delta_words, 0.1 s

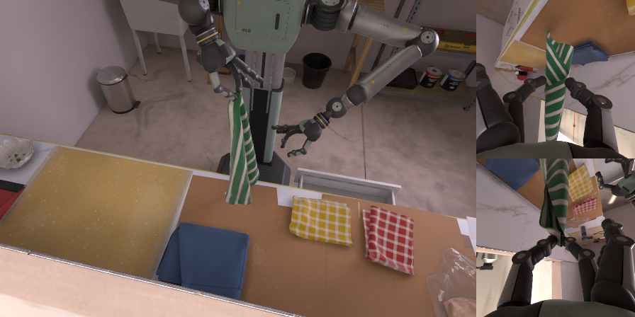R -7 539 633, 42 81 -41, 67 2 74, 0, tips 0 -6 145, 23 78 145, 0 7 149, -23 87 142. L 195 884 724, -73 58 -36, 45 0 -89, 30, tips 0 25 145, 23 -103 129, 0 -23 147, -23 -102 129. Base. Camera 1979, 0 79 61, 100 -1 0

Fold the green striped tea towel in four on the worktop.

R down 11 near 1 tipaway 1 cw 3 tipright 1 open 1t500524485i500500500m500460473r500501499 L down 3 away 2 tipaway 0 open 1t500501500i500500500m500499500r500500499 B500500500
